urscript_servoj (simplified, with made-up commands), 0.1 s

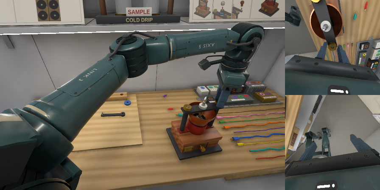R joints -3 117 35 124 -50 98 -134, 290 -299 1080, 0 0 -100, 0 -100 0, 110. L joints 100 10 -89 60 -83 95 158, 563 42 966, 2 -2 -100, 95 31 2, 34. Torso joints 310. Base. Head 35 35. Camera 102 50 1255, 67 46 -58, 57 -82 0
right: servoj([-0.0481, 2.0414, 0.6054, 2.1629, -0.8733, 1.7056, -2.3389])
right: rq_move(0)
left: servoj([1.7370, 0.1736, -1.5588, 1.0505, -1.4548, 1.6611, 2.7654])
left: rq_move(177)
set_torso([0.310])
set_base([0.000, 0.000, 0.0000])
set_head([0.6042, 0.6179])

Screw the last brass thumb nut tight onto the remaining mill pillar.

left: servoj([1.7395, 0.1732, -1.5628, 1.0532, -1.4536, 1.6599, 2.8782])
set_base([0.000, 0.000, 0.0003])
set_head([0.6031, 0.6175])
